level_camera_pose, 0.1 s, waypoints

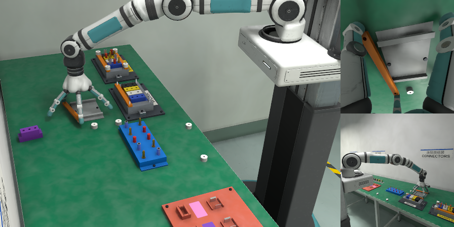R -313 870 1390, 5 100 -8, 75 -9 -65, 158, tips 0 -105 138, 112 -36 129, 69 95 129, -61 83 140, -112 -36 129. Base. Camera 884, 2 53 85, 100 -3 0
R422717597505600492575491435158t500500500i500500500m500500500r500500500l500500500 B500500500

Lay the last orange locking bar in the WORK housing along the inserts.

R424709599503600492564492424158t500505503r506486507
